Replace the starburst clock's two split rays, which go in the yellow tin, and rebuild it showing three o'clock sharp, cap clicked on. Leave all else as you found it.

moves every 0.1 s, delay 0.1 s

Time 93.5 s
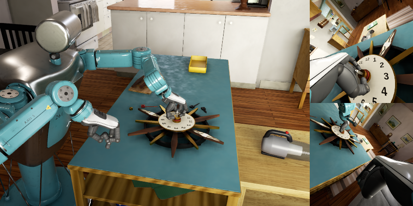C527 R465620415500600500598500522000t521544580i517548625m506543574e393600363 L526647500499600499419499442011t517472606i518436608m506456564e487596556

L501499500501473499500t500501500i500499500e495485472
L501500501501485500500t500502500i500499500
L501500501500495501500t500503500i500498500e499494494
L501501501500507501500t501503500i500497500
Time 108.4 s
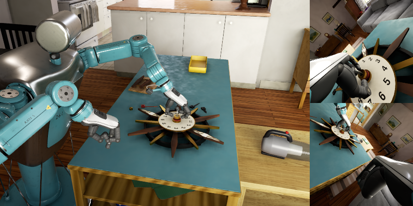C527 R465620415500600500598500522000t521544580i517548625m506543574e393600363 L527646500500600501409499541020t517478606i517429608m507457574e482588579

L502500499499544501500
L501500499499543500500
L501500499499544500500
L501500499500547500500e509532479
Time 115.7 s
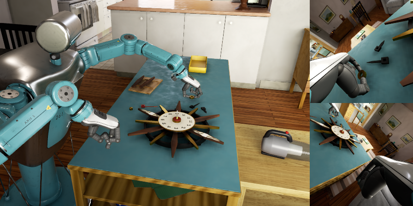C527 R465620415500600500598500522000t521544580i517548625m506543574e393600363 L553658571500600500400500504011t517471607i518436609m507455562e467594607

L500510499
L500507500
hold
hold
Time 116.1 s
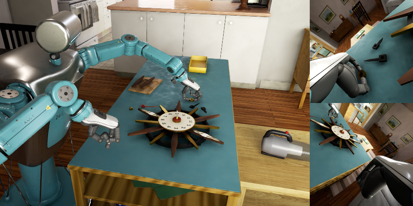C527 R465620415500600500598500522000t521544580i517548625m506543574e393600363 L553661570500600500400500504011t517471607i518436608m507455562e467594606

Lt500495498i501507497
L500501500t500498499i500503499
Lt500501500i500499500
L500499500
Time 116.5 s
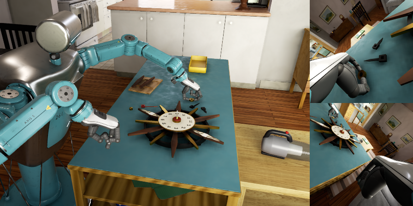C527 R465620415500600500598500522000t521544580i517548625m506543574e393600363 L553661570500600500400500504011t517472607i518436608m507455562e467594606

L500494501t499502500i500499500
L500487500500501500500i500498500
L499479498t499505500i499495500m500500501
L497474494500502500500t499510500i498489499m500501505
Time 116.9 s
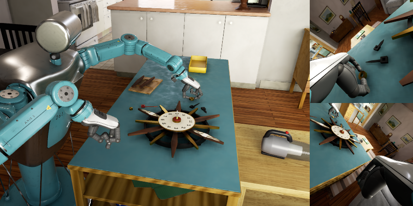C527 R465620415500600500598500522000t521544580i517548625m506543574e393600363 L553657570500600500400500505014t516474607i518434608m507455562e467594607

L494469484500506500500m500502507
L491466473500511500500t500506500m500502508e499484498
L487468462500515500500m500500506
L484473455500517500500m500499505
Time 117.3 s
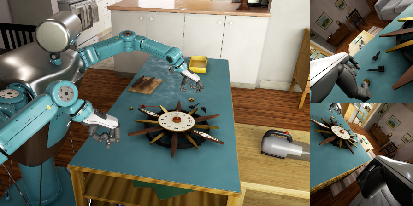C527 R465620415500600500598500522000t521544580i517548625m506543574e393600363 L550644562500600500401500516027t516483607i516424608m507457570e466589607

L483479451500519501500
L483483449500520501500
L482486448500520500500e510490485
L481490448500520500500
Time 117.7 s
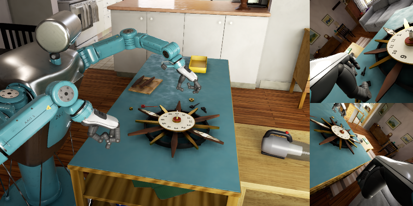C527 R465620415500600500598500522000t521544580i517548625m506543574e393600363 L543635541500600501409500542028t516483607i516423608m507456574e468585603

L481492448500520500500
L482495447500520501500
L482497449499520501500
L483499451499519500500e513499477
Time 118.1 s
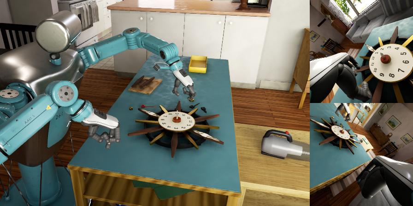C527 R465620415500600500598500522000t521544580i517548625m506543574e393600363 L534632519500600501426499567028t516483607i516423608m507456574e474583595

L485502458499516500500e511497478
L488504466500513500500
L492506477500509500500
L495506485499506500500
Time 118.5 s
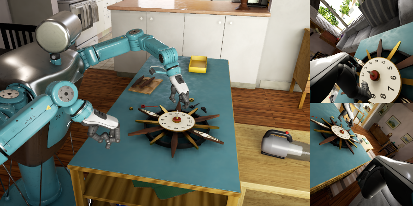C527 R465620415500600500598500522000t521544580i517548625m506543574e393600363 L528633502500600501443499582028t516483607i516423608m507456574e479582585

L498504493
L500502498500501500500
hold
hold
L500502500
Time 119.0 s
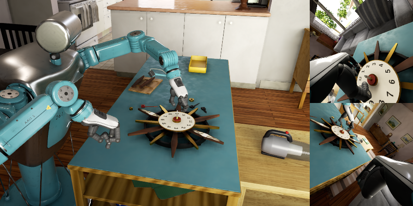C527 R465620415500600500598500522000t521544580i517548625m506543574e393600363 L527635500500600501446500584028t516483607i516423608m507456574e480583583

L500505500
L500509500
L499512500
L499515500
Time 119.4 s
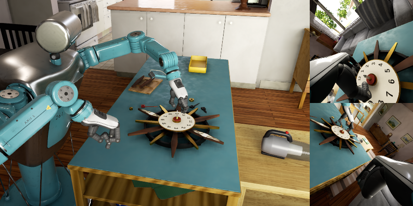C527 R465620415500600500598500522000t521544580i517548625m506543574e393600363 L527637499501600501446500584028t516483607i516423608m507456574e480584583

L500516500499500501500
L501516500
L500516501
L500515500
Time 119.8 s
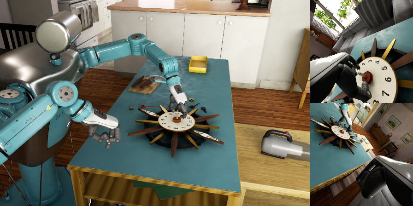C527 R465620415500600500598500522000t521544580i517548625m506543574e393600363 L527643499500600500446500584028t516483607i516423608m507456574e481588583

L500515500
L500512500e501502498
L500509500t501496500i501503500
L500505500t501494499i501505500
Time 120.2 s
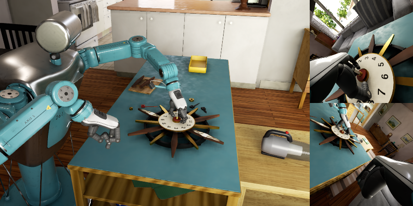C527 R465620415500600500598500522000t521544580i517548625m506543574e393600363 L527649500499600500446500584028t516483607i516423608m507456574e481590583

L500505500
Li500505501
L499505501501501500500t500503501i500504501
Li500504501
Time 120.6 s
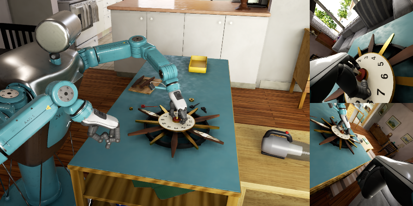C527 R465620415500600500598500522000t521544580i517548625m506543574e393600363 L527650499500600499446501584022t516479606i517428607m507456574e481590583

Lt500499500i500501500
L499505501t501494499i501505499m500500498
Lt501488497i502509496m500500497
Lt501488497i502511496m500500497
L499503501t501487497i502512496m500500497
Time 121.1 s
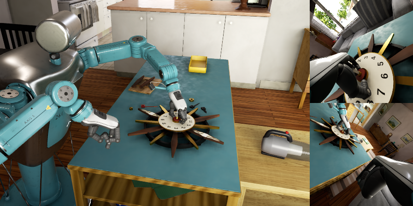C527 R465620415500600500598500522000t521544580i517548625m506543574e393600363 L528650499500600500446500584020t517478606i517430607m507456572e481590583

L499502500m500500497
L499501500i502513496m500500497
L499500500m500500497
L499498500
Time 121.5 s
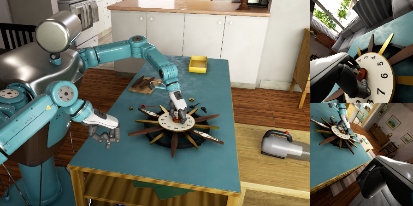C527 R465620415500600500598500522000t521544580i517548625m506543574e393600363 L527650499500600500446500584020t516478607i517430607m507456568e481590583

L499496500m500500497
L499493500
L499490500
L499489500t501488495m500499497
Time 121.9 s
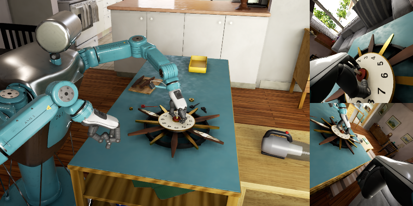C527 R465620415500600500598500522000t521544580i517548625m506543574e393600363 L527649500500600500446500584019t517477607i517430608m507456565e481590583

L499489500
L500489500
L500488499
L500489500
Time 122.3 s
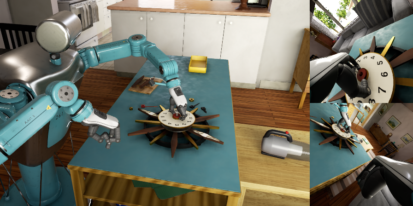C527 R465620415500600500598500522000t521544580i517548625m506543574e393600363 L527645500500600500446500584020t517477607i517430608m507455563e481588583

L500490500
L500491500
L500491500
L500490500
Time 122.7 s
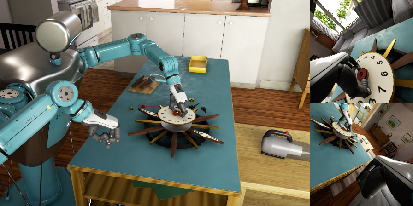C527 R465620415500600500598500522000t521544580i517548625m506543574e393600363 L527641500500600500447500584020t517477607i517430608m507455563e480587583

L500490500
L500490500
L500491500
L500491500e499493499
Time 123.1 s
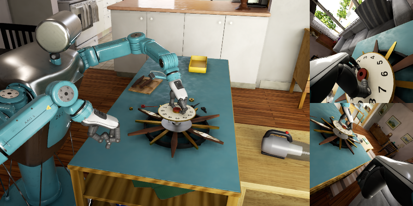C527 R465620415500600500598500522000t521544580i517548625m506543574e393600363 L527637500500600500447500585020t517477607i517430608m507455563e480585583

L500491500
L500491500
L499491500
L500492499
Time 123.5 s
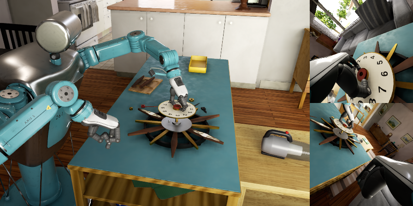C527 R465620415500600500598500522000t521544580i517548625m506543574e393600363 L527634500500600500447500584020t517477607i517430608m507455563e480583583

hold
L500499500
hold
hold
L500493503
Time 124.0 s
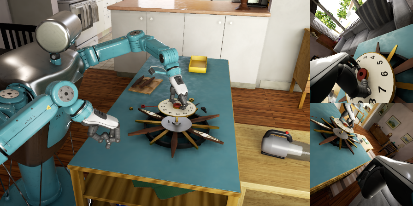C527 R465620415500600500598500522000t521544580i517548625m506543574e393600363 L527632500500600500447500585020t518477607i517430608m507455563e480583583

L499487508
L498485520
L496486532500501500500
L495490544e483501532
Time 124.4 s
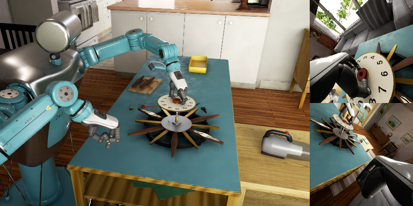C527 R465620415500600500598500522000t521544580i517548625m506543574e393600363 L527628505500600500447500585020t518477607i517430608m507455563e478582586

L495494551500502500500e478504537
L495500554t499488496i503513494e477509536
L495503554501502500500e475510534
L494507554501502500500
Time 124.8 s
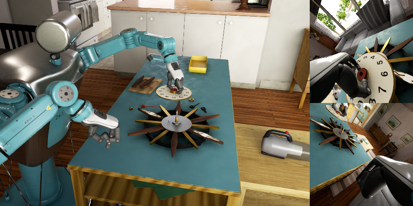C527 R465620415500600500598500522000t521544580i517548625m506543574e393600363 L525626527501600500449500586020t517477607i518430608m507455563e470584601

L494509554501502500500
L495514553
L495516551500502500500
L495520550
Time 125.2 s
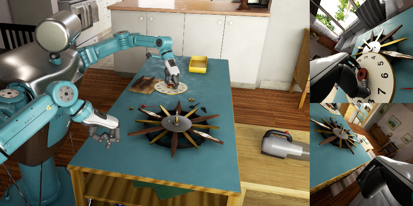C527 R465620415500600500598500522000t521544580i517548625m506543574e393600363 L523631550501600501451500587020t517477607i518430608m507455563e459590614

L495523548501502500500
L496529544
L496533538501501500500
L497534528
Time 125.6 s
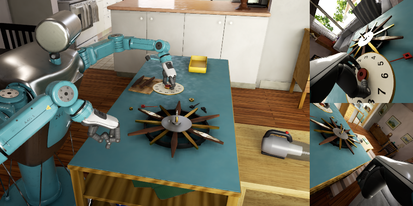C527 R465620415500600500598500522000t521544580i517548625m506543574e393600363 L521642569501600501453500588020t516477607i518430608m507455563e449596621

L498531518
L499525509
L500519504500501500500
L500513501
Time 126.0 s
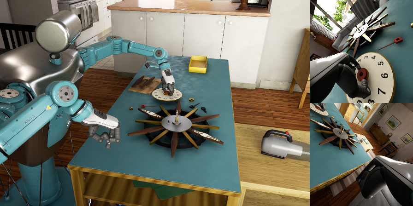C527 R465620415500600500598500522000t521544580i517548625m506543574e393600363 L521655576501600501453499589020t516477607i518430608m507455563e445599623

L500510499
L500508499
L500508500
hold
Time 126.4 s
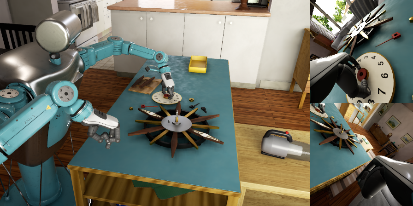C527 R465620415500600500598500522000t521544580i517548625m506543574e393600363 L521659576502600501454499589020t516477607i518430608m507455563e446600623

L499501500
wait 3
Lt500494498i500507497
L500500500t499500500i500501500
Lt500501500i500499500
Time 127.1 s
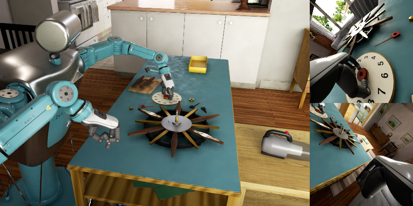C527 R465620415500600500598500522000t521544580i517548625m506543574e393600363 L521660576501600502454499589020t516477607i518430608m507455563e446600623

L501498500t500502500i501498500
L500494500t500503500i500498500
L500489500t500503500i500497500
L500484500t500504500i499495500m500501504
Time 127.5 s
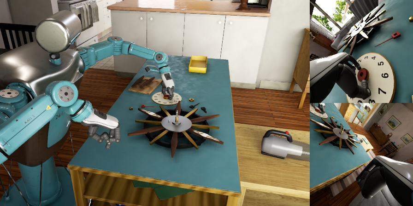C527 R465620415500600500598500522000t521544580i517548625m506543574e393600363 L521659576501600501454499589023t516479607i518428608m507455563e446600623

L500480500500499500500i499496500m500501506
L499473500500498500500i499497499m500500507
L498466499500495500500i499499499m500500506
L494459498500490501500m500500506
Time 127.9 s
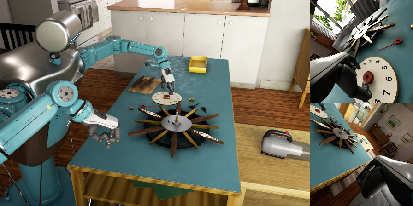C527 R465620415500600500598500522000t521544580i517548625m506543574e393600363 L520650576502600501453499588028t516483607i517424608m507456568e445599624

L490456497499484501500i499500500
L485458496499478501500
L482463495499476501500
L484470495499481500500
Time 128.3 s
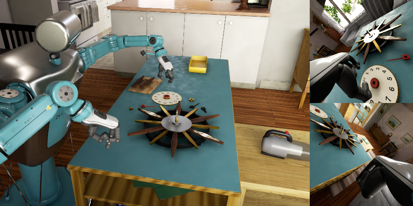C527 R465620415500600500598500522000t521544580i517548625m506543574e393600363 L516633575500600501435500576028t516483607i516423607m507456574e440597626

L487476496499487500500
L491482497500493501500
L495487498
L498493499
